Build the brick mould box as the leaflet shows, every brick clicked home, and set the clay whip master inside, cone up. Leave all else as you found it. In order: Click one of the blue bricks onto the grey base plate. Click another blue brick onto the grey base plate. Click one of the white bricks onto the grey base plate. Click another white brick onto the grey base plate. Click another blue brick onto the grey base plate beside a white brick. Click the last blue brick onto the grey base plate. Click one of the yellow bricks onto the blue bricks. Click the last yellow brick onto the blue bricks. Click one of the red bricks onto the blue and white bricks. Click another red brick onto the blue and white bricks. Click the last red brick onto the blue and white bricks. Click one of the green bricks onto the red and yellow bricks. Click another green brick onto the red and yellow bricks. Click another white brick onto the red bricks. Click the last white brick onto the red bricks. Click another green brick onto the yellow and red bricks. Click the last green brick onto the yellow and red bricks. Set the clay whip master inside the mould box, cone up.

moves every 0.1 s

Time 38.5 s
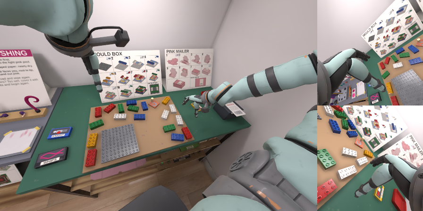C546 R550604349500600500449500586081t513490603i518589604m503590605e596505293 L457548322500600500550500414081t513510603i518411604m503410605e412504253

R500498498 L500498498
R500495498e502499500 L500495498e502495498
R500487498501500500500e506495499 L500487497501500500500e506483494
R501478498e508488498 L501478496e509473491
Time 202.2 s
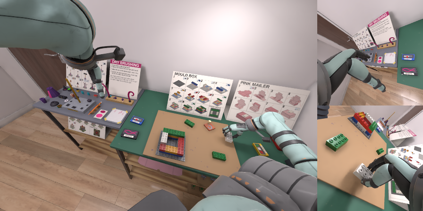C542 R610636341501600500408500540027t513519604i517558605m503559605e619587263 L451552331500600500551500414081t513510603i518411604m503410605e412502255

R453486491500496500500e499503491
R447486490500496501500e499503494
R445486490500496501500e500500498
R444486489500496501500e500499502
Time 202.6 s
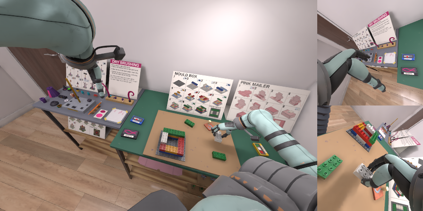C542 R588630337501600500406501534027t513519604i517558605m503559605e619587260 L451552331500600500551500414081t513510603i518411604m503410605e412502255

R443486489500496501500e500500507
R443486489500496501500e500499513
R443486490500495501500e499501519
R443491490500495501500e496504523
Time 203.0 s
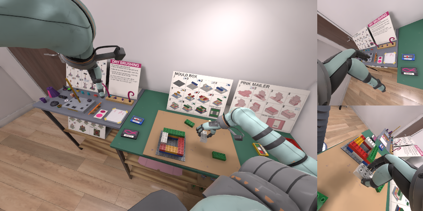C542 R563625333501600500404501528027t513519604i517558605m503559605e619587265 L451552331500600500551500414081t513510603i518411604m503410605e412502255

R444496489500496501500e494507526
R450498490500497501500e492507527
R459499492500497501500
R471499494
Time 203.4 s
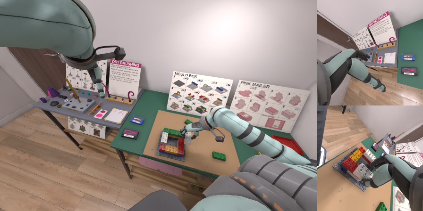C542 R542624330501600500403501523027t513519604i517558605m503559605e616589277 L452552331500600500551500414081t513510603i518411604m503410605e412502255

R481501496500498501500
R491502498
R497503499
R500502499
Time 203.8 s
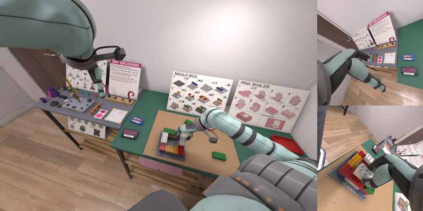C542 R537626329500600500402500522027t513519604i517558605m503559605e615591280 L452552331500600500551500414081t513510603i518411604m503410605e412502255

R500501499
hold
hold
Rt500510498
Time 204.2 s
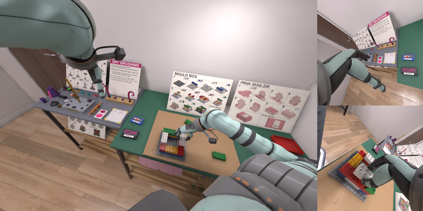C542 R537627329500600500402500522027t513519604i517558605m503559605e614591279 L452552331500600500551500414081t513510603i518411604m503410605e412502255

hold
hold
R500504498
R500510498500501500500
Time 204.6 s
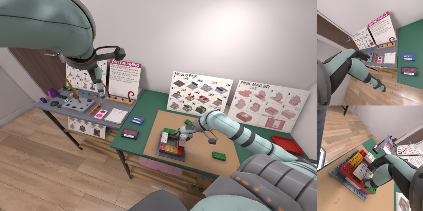C542 R537628329500600500402500522027t512519604i517558605m503559605e614592279 L452552331500600500551500414081t513510603i518411604m503410605e412502255

R500510500
R500508501
R500505500
R500503499
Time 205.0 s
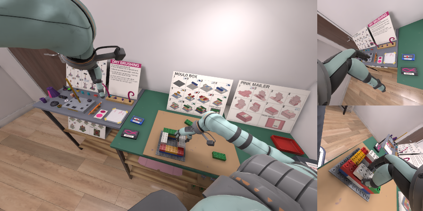C542 R537632329500600500403500522027t512519604i517558605m503559605e613594278 L452552331500600500551500414081t513510603i518411604m503410605e412502255

R500502499
R500501499
R500501499
Re497505498
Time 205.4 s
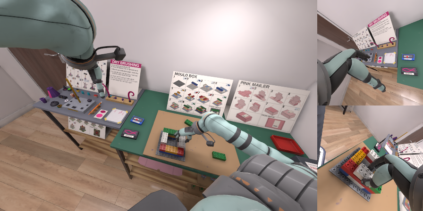C542 R537633330500600500403500522027t512519604i517558605m503559605e613595278 L452552331500600500551500414081t513510603i518411604m503410605e412502256

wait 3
R500501499t501518495i500488497m500495499
Rt502528490i500481494m500491498
R500502499t503530488i500480493m500491497
R499503499t503531488i499479492m500490497
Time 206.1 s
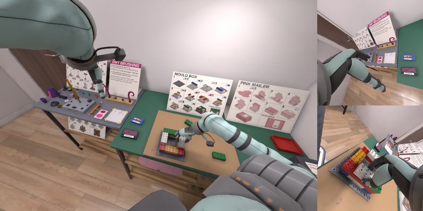C542 R537633330500600500403500522026t513520604i518558605m503558605e612596277 L452553331500600500551500414081t513510603i518411604m503410605e412502256

R499505499
R500508499i498479493
R500510499
R500512499
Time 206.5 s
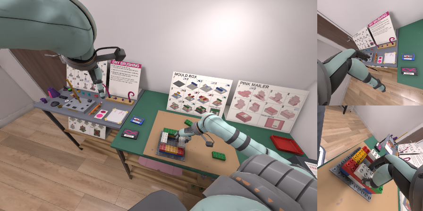C542 R537635330500600500403500522025t512519604i516557605m503558604e612597278 L451553332500600500551500414081t513510603i518411604m503410605e412502257

R500511500
R500511500
hold
hold
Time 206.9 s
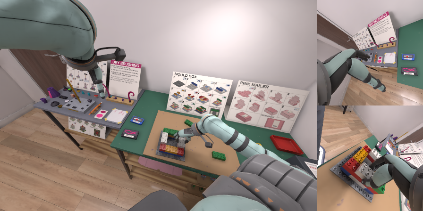C542 R537636330500600500403500522025t512519604i516556605m503557604e611598277 L452553332500600500551500414081t513510603i518411604m503410605e412502257

hold
R500504499t502517496i501490497m501495499
R500501499t500501500i500500501m500499500
R499500499t500499500i500501500m500501500
R500498498t500499500i499501500m500502500
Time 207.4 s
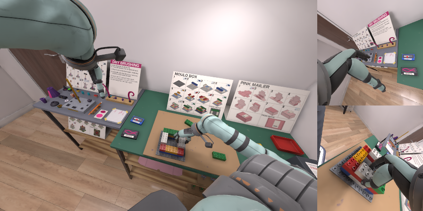C542 R537636329500600500403500522029t512516604i516558605m503558604e612597276 L452553331500600500551500414081t513510603i518411604m503410605e412502256

R500491498t500499500i500502500m500502500
R499486498t500498500i500503500m500503500
R499483498t500493500i500508500m500508500
R501482500500499500500t501495500i501507500m500506501
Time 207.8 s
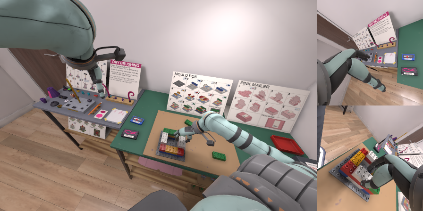C542 R537630329500600500402500522039t512513604i516564605m503564605e613594278 L451553331500600500551500414081t513510603i518411604m503410605e412502256

R505484509500493500500t501497500m501505500
R509487519500486500500m501502500e500489521
R514492529500479500500i501501500e495491529
R518496537500473500500e490490537
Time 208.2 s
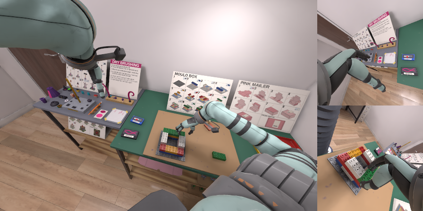C542 R542626339500600500400500497043t512511604i517567605m504567605e613589287 L452552331500600500551500414081t513510603i518411604m503410605e412502256

R521498541500470500500e485489542
R522498543501469500500
R522498543501468500500
R521499542501469499500
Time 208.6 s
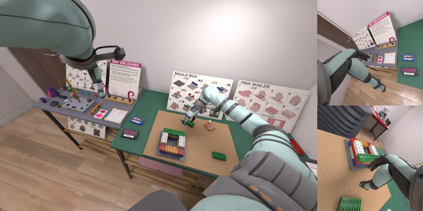C542 R552626359499600500413499451044t512511604i518567605m504567605e605583306 L452552331500600500551500414081t513510603i518411604m503410605e412502255

R519507538501473499500
R516515531501477499500
R511519521501483499500
R506518512501490499500
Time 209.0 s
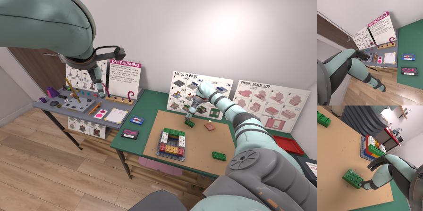C542 R558633371498600500432499427044t512511604i518567605m504567605e591583320 L452552331500600500551500414081t513510603i518411604m503410605e412502255

R502511504501495498500
hold
R500499498
hold
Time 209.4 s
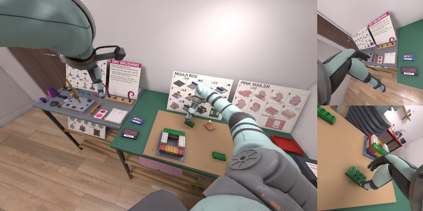C542 R559635372500600500434500425044t512511604i518567605m504567605e588584322 L452552331500600500551500414081t513510603i518411604m503410605e412502255

hold
hold
R499507499
R500514499
R500515499
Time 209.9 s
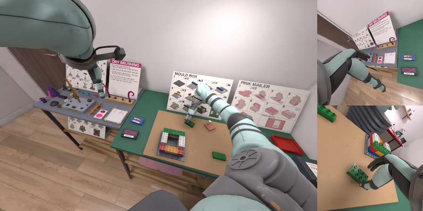C542 R559638372500600500434500425044t512511604i518567605m504567605e587586322 L452552331500600500551500414081t513510603i518411604m503410605e412502255

R500513498500500500500
R500510498
R499506498t500503500i500497500m500498500
R499502499t500505500i500495500m500495500
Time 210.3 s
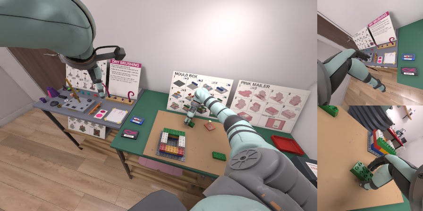C542 R559644372500600500434500425043t513511604i518567605m504567605e585589322 L452552331500600500551500414081t513510603i518411604m503410605e412502255

R500500499t500505500i500495500
R500499498t500505500i500495500m500496500
Rt500504500i500495500m500496500
Rt500504500i500495500m500496500
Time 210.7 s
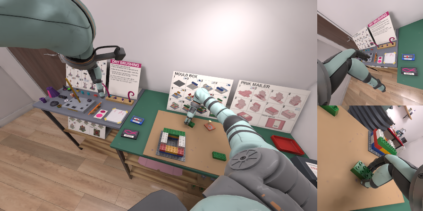C542 R559644372500600500434500425031t513517604i518560605m504561605e585589322 L452552331500600500551500414081t513510603i518411604m503410605e412502255

Rt500504500i500495500m500496500
Rt500499500i500500499m500496500
Rt500503499i500498499m499500500
R500494499t501507499i500495499m500500499
R500489499t501512498i500493499m500499499
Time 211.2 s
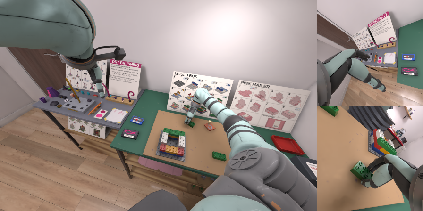C542 R559644372500600500434500425029t513517604i518559605m503559605e585588322 L452552331500600500551500414081t513510603i518411604m503410605e412502255

R499484498i500493499m500497499
R499480497i500492498
R494474489500498500500t501510498m500496499
R489469479500495500500
